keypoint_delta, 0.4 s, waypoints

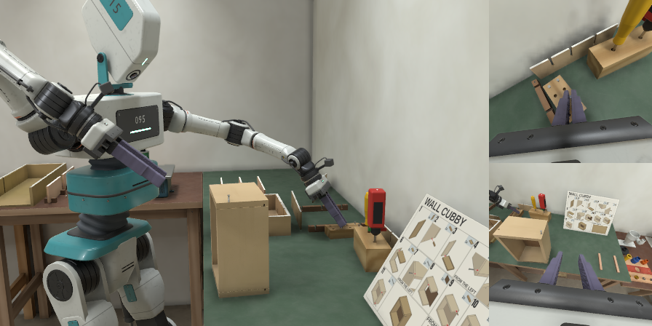R -186 228 1007, 76 64 8, 10 0 -99, 40. L 319 525 1575, 54 82 -20, -35 0 -94, 6. Base. Camera 577, 0 20 98, 100 2 0

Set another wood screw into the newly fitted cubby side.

R500500500500500500500500500 L498466499502500506497500494 B500500500
